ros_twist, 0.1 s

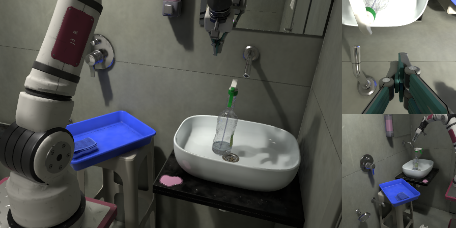R 888 -277 1159, 55 2 -84, -1 100 2, 0. Camera -118 -404 1382, 87 24 -43, 29 -96 5

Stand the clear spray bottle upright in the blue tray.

twist: {linear: {x: -0.056, y: -0.102, z: -0.071}, angular: {x: 0.06, y: -0.10, z: -0.01}}
gripper: {position: 0.040}
